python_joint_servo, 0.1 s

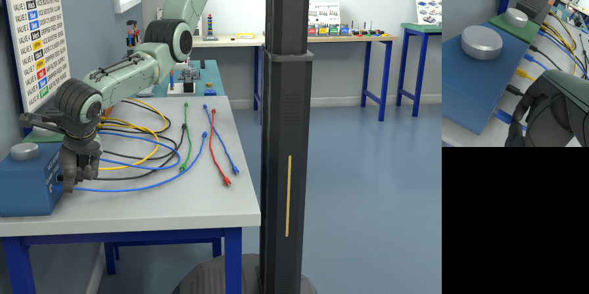R joints -62 40 44 -24 -107 153, 440 461 896, 20 12 -97, 2 -99 -12, 0, tips 22 45 129, 25 66 131, 8 52 90, -13 48 80. Torso joints 768. Base. Camera 132 1444 1357, -3 -94 -35, -100 4 -1
arm.servo_j([-1.086, 0.705, 0.775, -0.416, -1.861, 2.670])
arm.gripper.move(0.000)
arm.move_thumb(0.022, 0.045, 0.129)
arm.move_index(0.025, 0.066, 0.131)
arm.move_middle(0.008, 0.052, 0.090)
arm.move_ring(-0.013, 0.048, 0.080)
torso.move(0.768)
base.move(0.000, 0.000, 0.000)

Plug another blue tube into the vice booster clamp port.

arm.servo_j([-1.081, 0.712, 0.763, -0.417, -1.855, 2.667])
arm.move_thumb(0.023, 0.047, 0.127)
arm.move_index(0.026, 0.061, 0.129)
arm.move_middle(0.008, 0.052, 0.087)
arm.move_ring(-0.013, 0.048, 0.077)
